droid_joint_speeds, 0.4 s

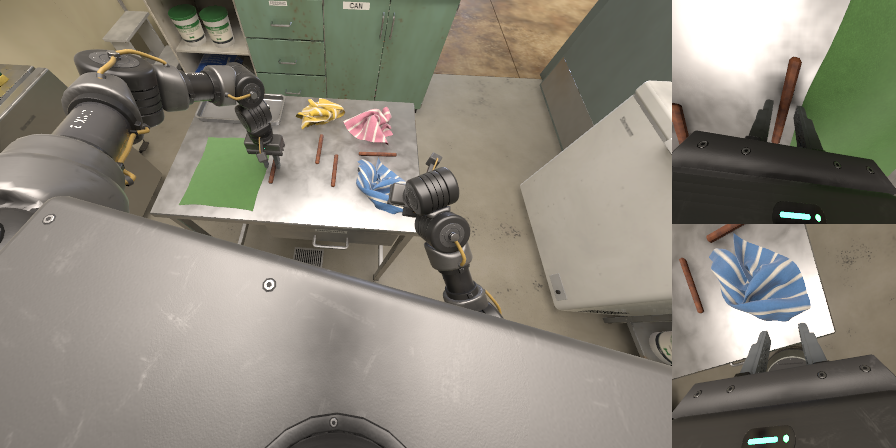R joints 16 3 -37 120 1 -108 31, 472 -73 969, 42 7 -90, 10 -99 -3, 40. L joints 75 38 -104 71 -65 -4 134, 560 376 868, 0 1 -100, -20 98 1, 30. Torso joints 857. Base. Head 16 65. Camera 108 16 1530, 40 11 -91, 27 -96 0

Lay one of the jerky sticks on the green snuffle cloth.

[0.00, 0.00, 0.00, 0.00, 0.00, 0.00, 0.00, 0.64, 0.00, -0.01, -0.03, -0.01, 0.02, 0.01, 0.00, 0.73, 0.000, 0.000, 0.000, 0.000, 0.00, 0.00]
